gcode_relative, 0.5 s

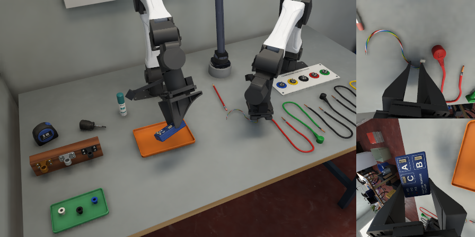R 433 -319 167, 58 14 -80, -78 -19 -60, 54. L 326 10 18, 9 -1 -100, 28 96 2, 20. Camera 1023 -448 751, -71 17 -68, 26 97 -2

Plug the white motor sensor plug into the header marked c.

T1 G91 G1 X0.0 Y0.0 Z0.0 A0.0 B0.0 C0.0 S44.3
T2 G91 G1 X0.6 Y-0.6 Z3.6 A-0.4 B-0.4 C0.0 S20.3
